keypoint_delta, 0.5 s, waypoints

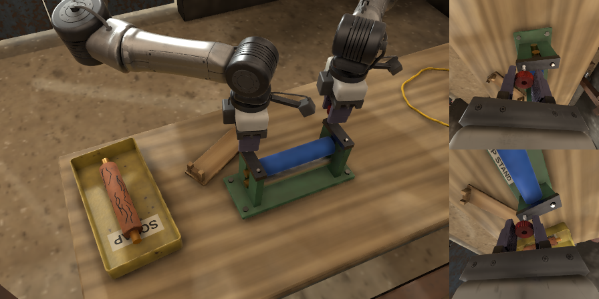R 45 577 491, 0 100 0, 8 0 -100, 31. L 229 576 565, 0 100 0, 8 0 -100, 31. Base. Camera 738, 0 78 62, 100 0 0

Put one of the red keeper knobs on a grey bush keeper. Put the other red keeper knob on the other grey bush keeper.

R499500499486500458515500542 L500500500515501543486501458 B500500500
